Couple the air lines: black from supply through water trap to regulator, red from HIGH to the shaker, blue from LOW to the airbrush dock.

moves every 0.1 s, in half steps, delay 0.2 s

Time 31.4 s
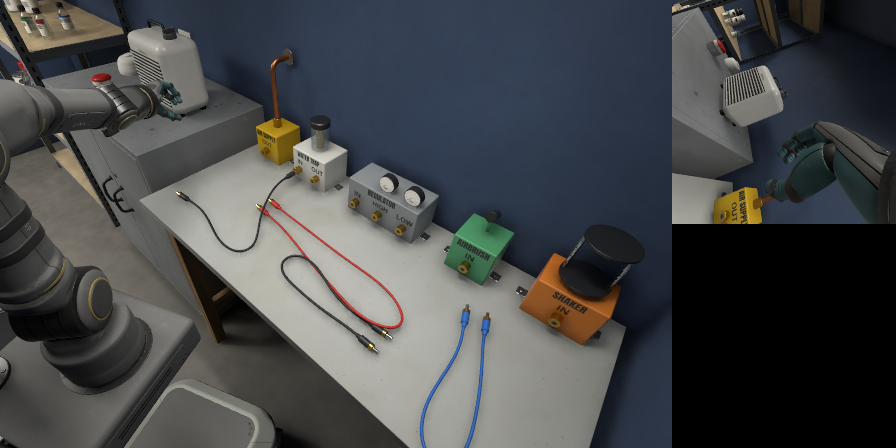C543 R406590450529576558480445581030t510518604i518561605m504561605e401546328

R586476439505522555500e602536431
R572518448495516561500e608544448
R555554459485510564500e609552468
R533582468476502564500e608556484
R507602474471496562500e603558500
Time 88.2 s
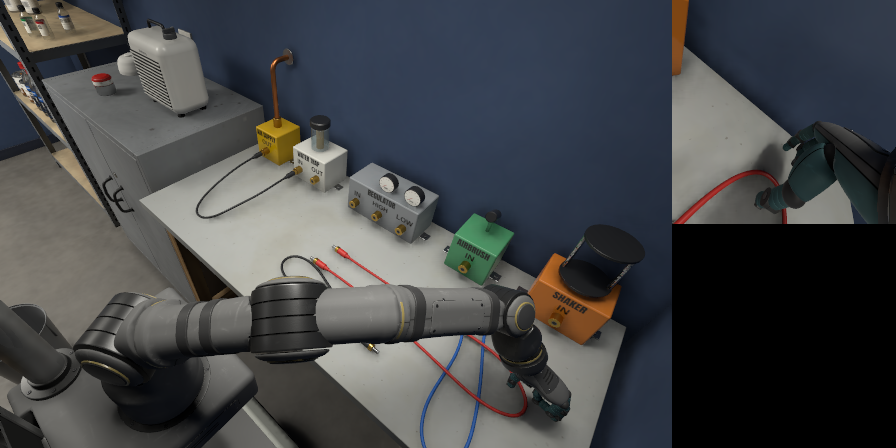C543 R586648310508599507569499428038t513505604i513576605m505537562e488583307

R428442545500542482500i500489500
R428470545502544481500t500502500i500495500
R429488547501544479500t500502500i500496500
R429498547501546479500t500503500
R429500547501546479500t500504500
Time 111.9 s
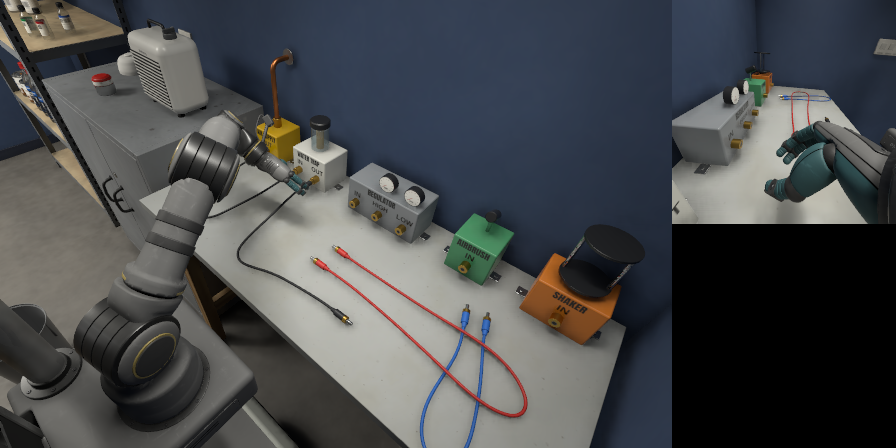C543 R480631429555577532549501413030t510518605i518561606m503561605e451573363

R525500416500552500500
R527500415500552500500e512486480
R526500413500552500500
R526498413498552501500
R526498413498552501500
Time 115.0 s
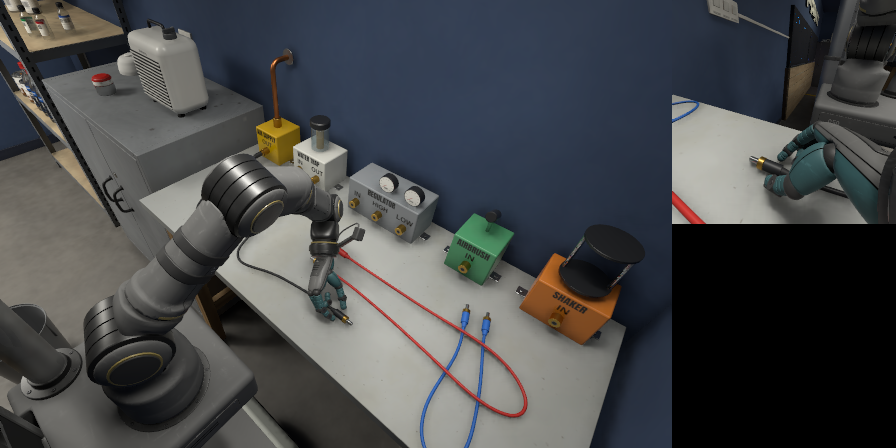C543 R503655355548577458435500424013t513521605i513557605m505537563e471570343

hold
hold
R504506498t498499500
R505508497500502500500
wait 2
Rt497499500
Ri499501500
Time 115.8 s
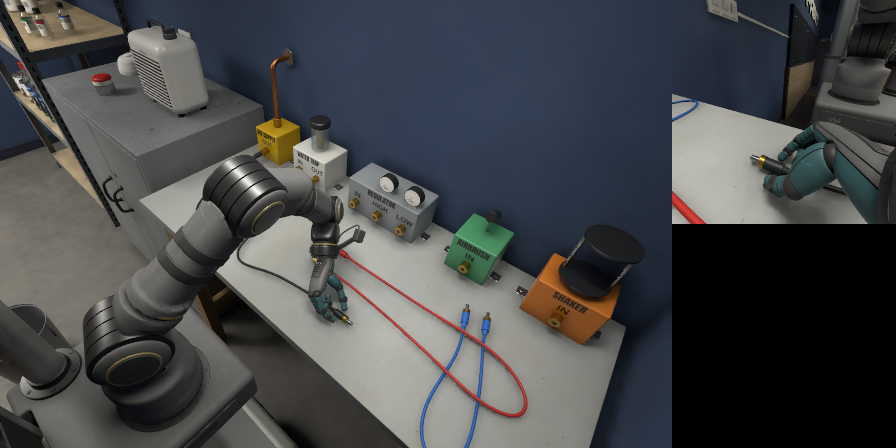C543 R504656354548577458434500425014t514521604i513558605m505537563e471570343

hold
hold
Rt499504500i500497500
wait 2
Rt499504500i500496500
Rt499504500
Rt499504500i500496500
Rt499505500i500495500
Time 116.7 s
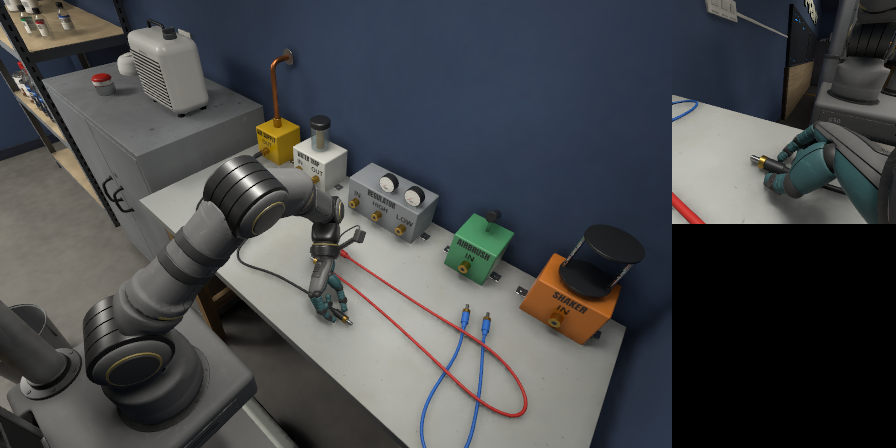C543 R504656354548576457434500425011t514523605i513557605m505537562e471570343

Rt498505500
Rt498505500i500495500
Rt498506500i500494500
Rt498506499i500493499
Rt499505498
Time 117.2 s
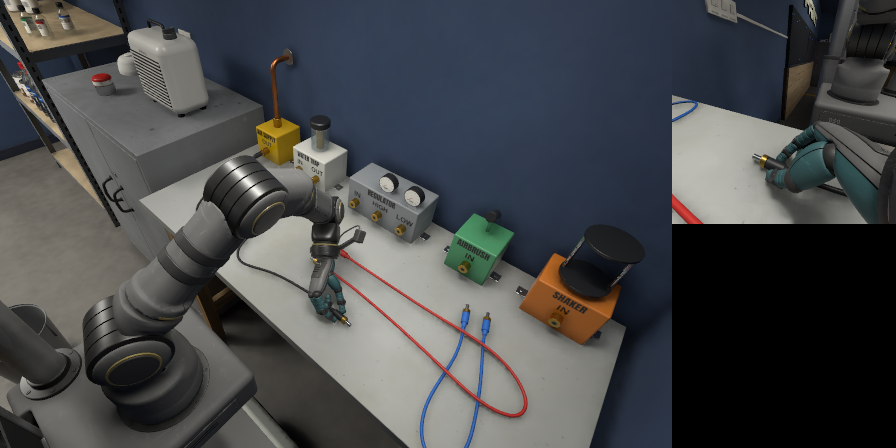C543 R504656354548576457434499425005t514528605i513554606m505537562e471571343

Rt500513495i502486495m500500498
Rt501520492i503478491m500500497
R504504500t502522491i504476490
R504494500m500500497
R504480503
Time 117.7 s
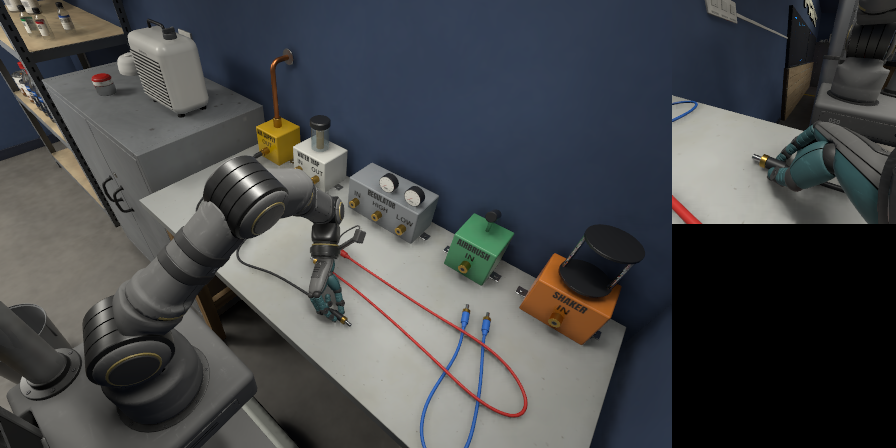C543 R504656354548576457434499425001t514531605i513553606m505537561e471571343

R503460501m500500497
R500442500t501515494i503483493
R500432500t500510497i502488496m500500497
R502428499
R502426499m500500498
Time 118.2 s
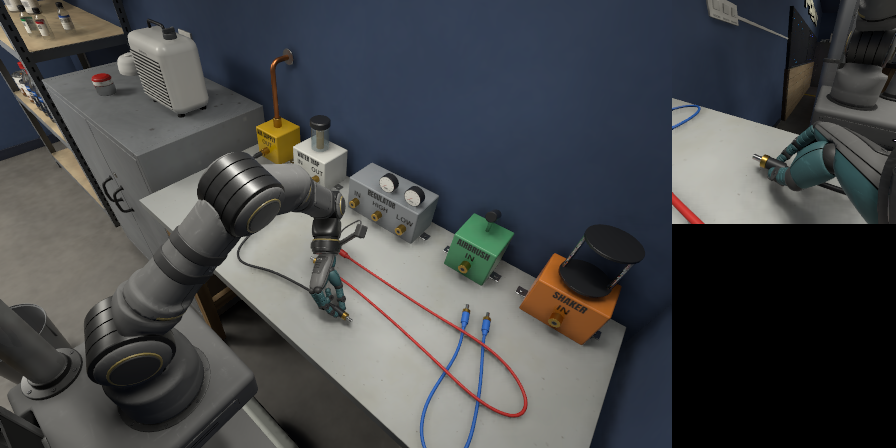C543 R504651354548577458434500425001t514531605i513552606m505537557e470568342

R502426499m500500498
R500426500
R500438500
R500460500
hold
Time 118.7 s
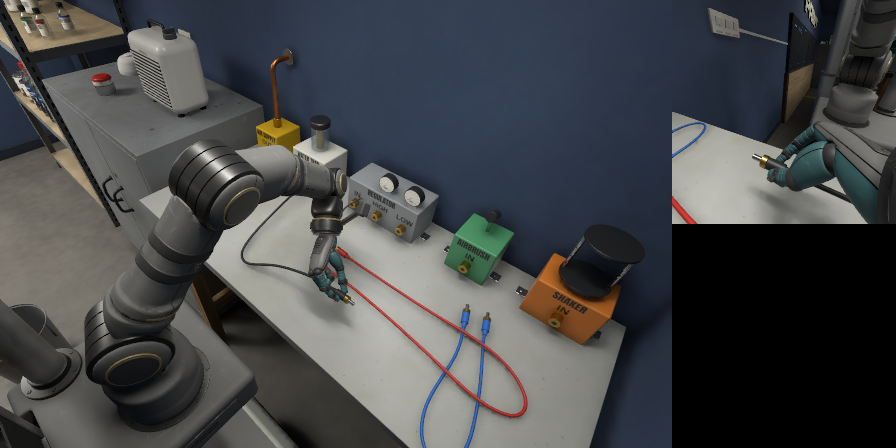C543 R504636354548577458434500425002t513530605i513552606m505537554e464561338

hold
hold
hold
R498500519500486500500
R496500538502470499500t502512496i502489497m500501499
R496500554502456499500
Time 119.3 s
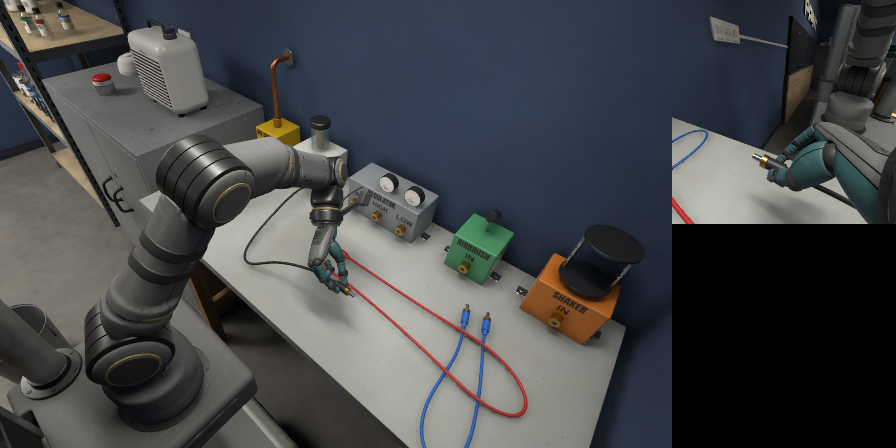C543 R504631354548577458434500425002t513530605i513552606m505537554e462560337

R494498559502452499500
R494498559501450497500
R494500559501452497500
R496500558501450497500e489496505
R496500558501452497500
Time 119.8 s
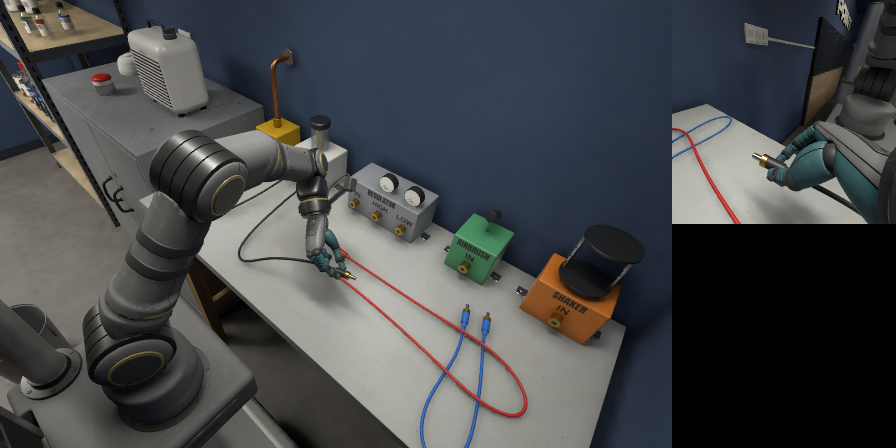C543 R503631364558577472456501410002t514530605i513552606m505538553e459559339

R496498560501450497500
R496500560501450497500
R496500560501450497500
R496500558501452497500
R496500558501452497500
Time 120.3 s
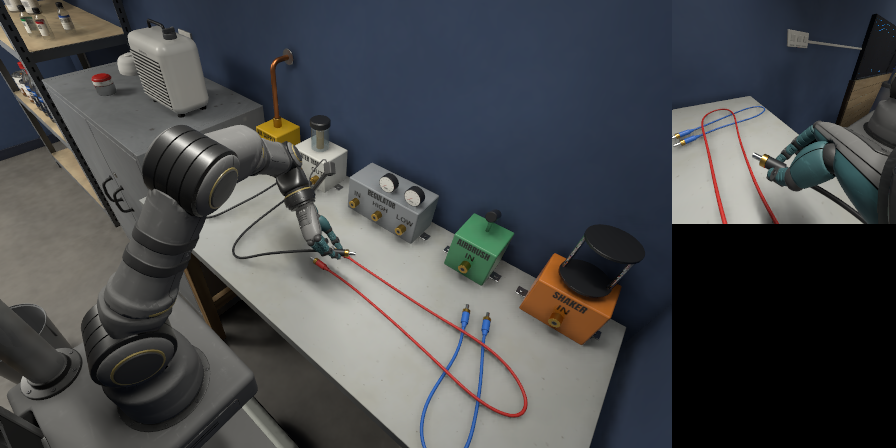C543 R503631377565575494489502401002t514530605i513552606m505538553e457558340

R497500557501452497500
R498498559501450497500
R498498559501450497500
R498498559501450497500
R498500559501452497500
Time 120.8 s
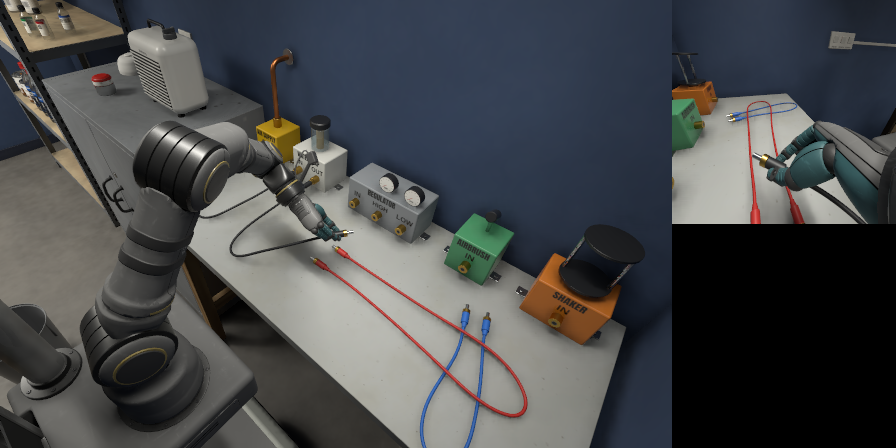C543 R502631389565574517523502403002t514530605i513552606m505538553e455557341

R498500559501452497500
R498504559500450496500
R500516558500450496500
R500534558498450496500t501513495i502486495
R501560560498452496500t501515494i502484494
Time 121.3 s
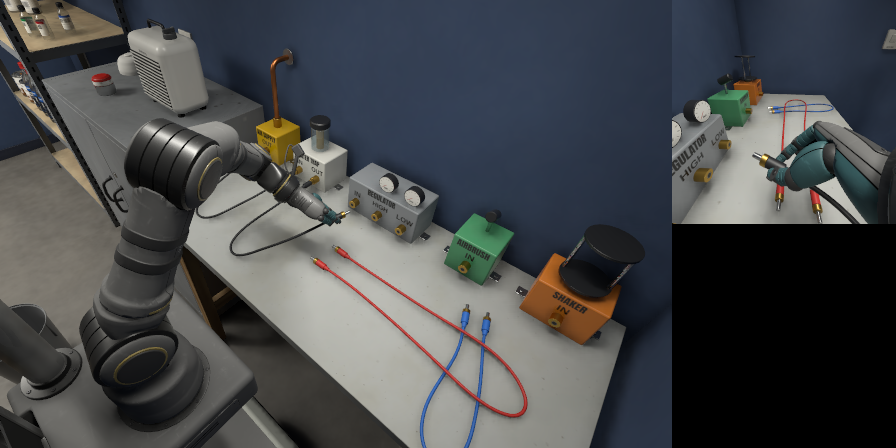C543 R501631402557573538554501416002t514530605i513552606m505538553e453556340

R501582560498452496500t502517493i503482493
R509584558501460497500t502520492i504481492
R517572552502472499500t502522491i504479491
R516546537502484499500i502478490
R512524519
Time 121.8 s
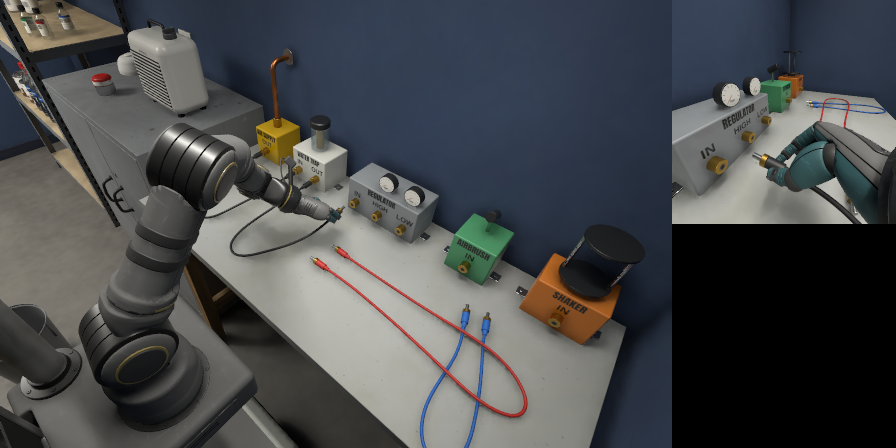C543 R501643415544572554579498439002t515530605i515552606m506538553e457561345

Rt503523490
Rt502516494i501484494
Rt501511497i500490497
hold
hold
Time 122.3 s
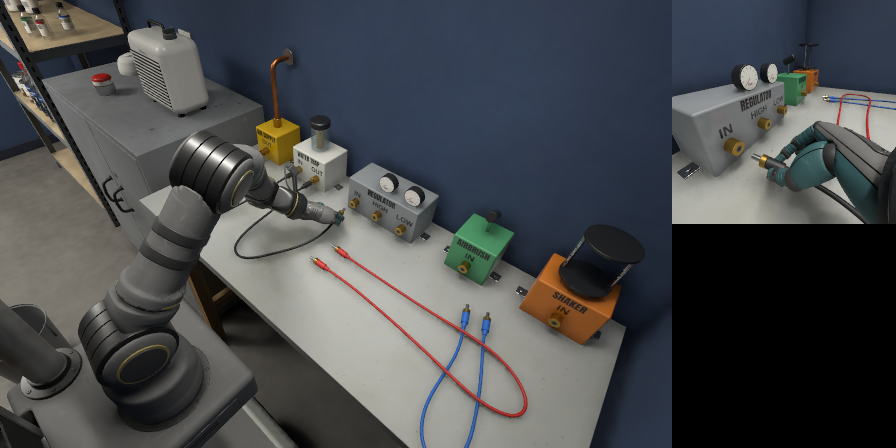C543 R502649420540571558583498444002t514530605i514551606m506538553e460565349

R509498509500496500500t501512496
R516496519499492498500
R521496523499490498500
R517498521
R511500513
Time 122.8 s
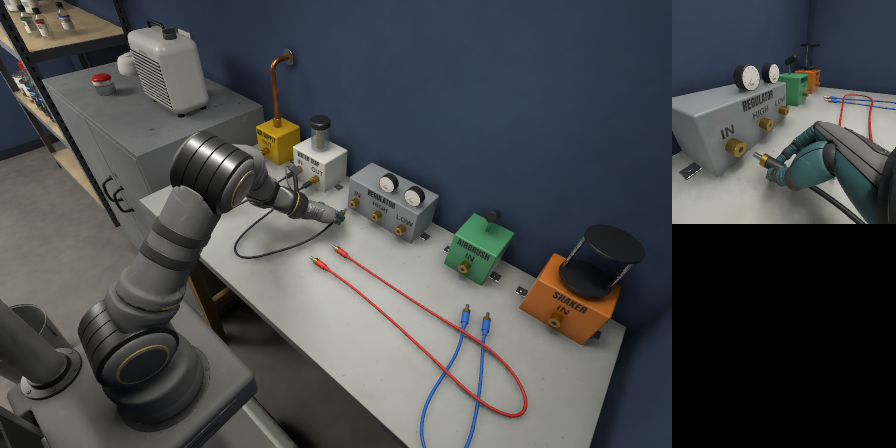C543 R503649421539571558584498445002t515530605i513552606m506538553e460565349

hold
R504498503
hold
hold
hold
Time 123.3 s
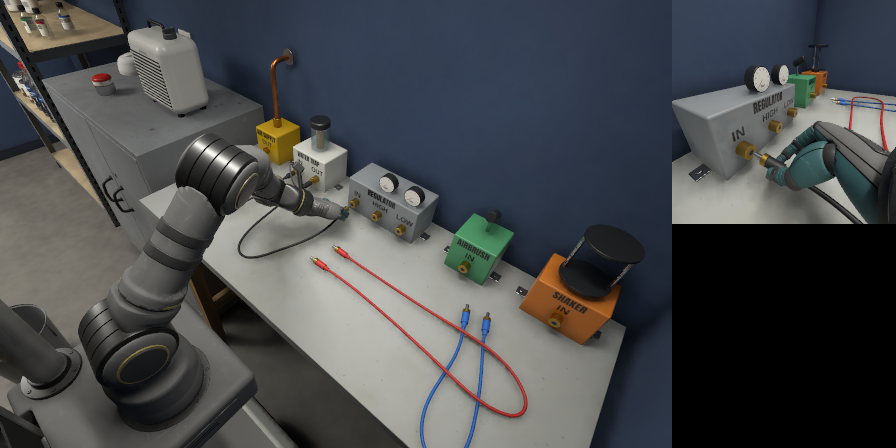C543 R506649424538571559585497448002t515530605i513552606m506538553e461566349

R504500503498498501500t499511496i502488496
R507500505496498502500
R510502506
R510502506
R508502503
R505504502
R506504499e511506499
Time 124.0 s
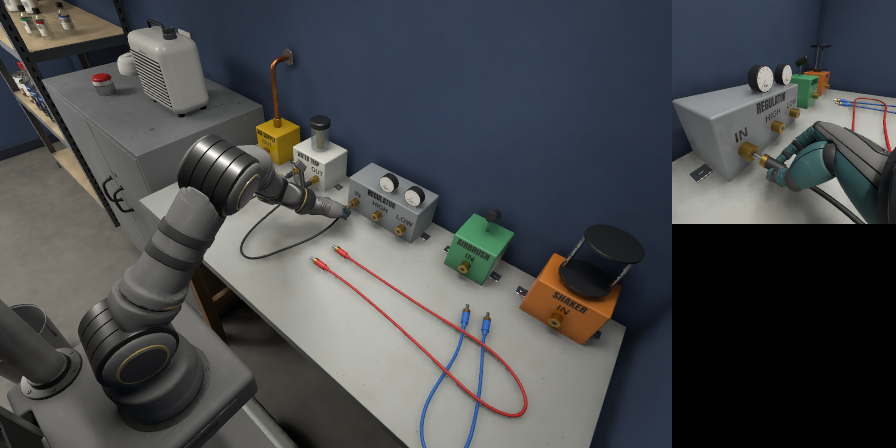C543 R507649425537572558586497449003t514529605i513552606m506538553e462567350

R505506497
R505504497
R504504498498500501500
R503498501497506504500
R500494504495512507500
